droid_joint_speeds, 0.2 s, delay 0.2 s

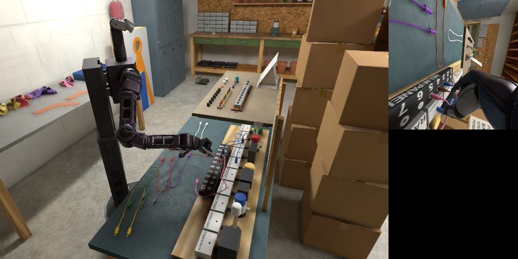R joints -30 49 33 93 99 -49 -119, 384 -477 121, 66 -32 -68, 41 91 -3, 18, tips 13 18 105, 13 61 105, 5 36 62, -8 34 55, -18 32 50. Torso joints 743. Base. Camera -35 -1387 838, 30 81 -50, 94 -35 -2

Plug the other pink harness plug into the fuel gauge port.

[-0.25, 0.12, 0.13, 0.13, -0.31, 0.05, 1.01, 0.78, 0.000, 0.000, 0.000, 0.000, 0.000, 0.000, 0.000, 0.000, 0.000, 0.000, 0.000, 0.000, 0.000, 0.000, 0.000, 0.000, 0.000, 0.000, 0.00]
